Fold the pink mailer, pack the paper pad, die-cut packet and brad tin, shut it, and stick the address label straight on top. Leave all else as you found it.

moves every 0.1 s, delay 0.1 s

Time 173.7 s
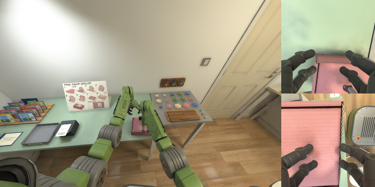C541 R509677350500600498498498400043t518466645i518526644m482526644r482474644e535622278 L485669384516598509598483513054t518539647i518469647m482470647r482530647e462616304

R504488496503500500500 L465501495511473504500t500488500i500506500m500505500r500495500
R505489497504500499500 L465503495512473503500t500488500i500506500m500504500r500495500
R507490497505500499500 L466503496513474502500t500497499i500506498m500506498r500494498
R508490497506500500500 L465503495514475501500t500499500i500502500m500501500r500499500
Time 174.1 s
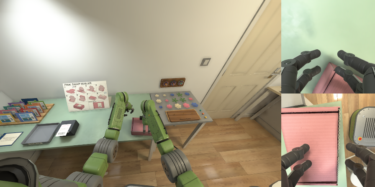C541 R511672350500600504498504400070t519457646i518543647m482543647r482457647e536622276 L469670383503596529586482548029t518524647i518479647m482479647r482521647e457627292

R509490496507500500500 L465503495515475500500t500499500i500502500m500501500r500499500
R510490496507500500500 L466503495516475498500t500491498i500510497m500509497r500491497
R512490496508500500500 L466503495517476497500t500497500i500499500m500500501r500500501
R513491496509500500500 L466503495517476496500t500497499i500504499m500504499r500496499
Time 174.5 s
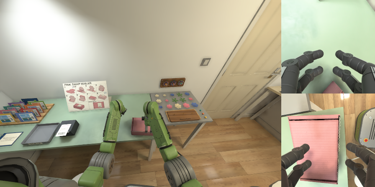C541 R515668349500599514498514401070t519457646i518543647m482543647r482457647e539624270 L453670382491587549563467570018t518519646i518485645m482485645r482515645e454636279

R513491496509500499500 L465504495518477495500t500501501i500495502m500495502r500505502
R512491496509500499500 L465504496519478494500i500496501
R511492496509500500500 L465504496520479493500m500496501
R511493497508500500500 L465503496520480492500
